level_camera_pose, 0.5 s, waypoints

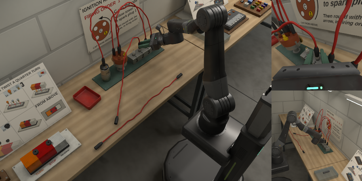R 7 1014 1212, -90 39 18, 19 0 98, 24. Base. Camera 1118, -2 77 64, 100 3 0
R502753553410539518519500598024 B500500500

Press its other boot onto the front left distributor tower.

R509748546414547519525508596038
